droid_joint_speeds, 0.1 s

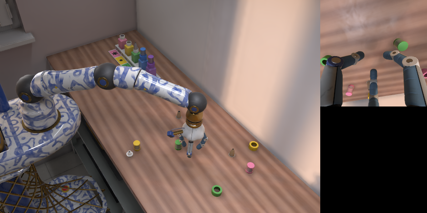R joints 41 65 -9 41 10 75 -93, 519 -447 86, 1 1 -100, 70 71 1, 49, tips 0 -32 147, 28 16 147, -28 16 147. Torso joints 576. Base. Camera -38 -1097 1110, 39 62 -69, 85 -53 1

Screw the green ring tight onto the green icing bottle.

[-0.01, -0.08, 0.00, 0.14, 0.00, -0.07, -0.01, 0.66, 0.000, 0.000, 0.000, 0.000, 0.000, 0.000, 0.000, 0.000, 0.000, 0.000, 0.002, -0.201, 0.00]
